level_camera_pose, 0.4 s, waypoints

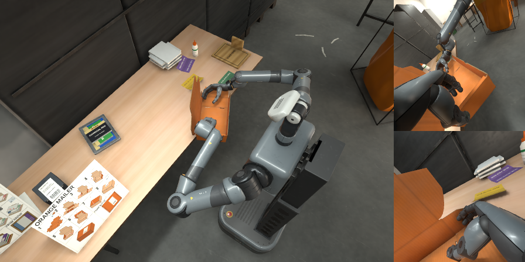R 24 1292 1003, -56 36 -75, -77 9 63, 62, tips 17 7 124, 27 86 125, 6 86 125, -16 86 121. L 22 1234 730, -9 100 2, -33 -1 -94, 46, tips 17 -16 123, 26 -78 125, 6 -79 124, -15 -79 121. Base. Camera 2237, -3 86 51, 100 4 0
R506823501444536425423509563062t500500500i500500500m500500500r500500500 L505808433491600502467499406046t500500500i500500500m500500500r500500500 B500500500

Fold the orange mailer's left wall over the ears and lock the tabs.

R506824501444536425423510563062r499506500 L502816434475597503488500401047t500501500m500501500
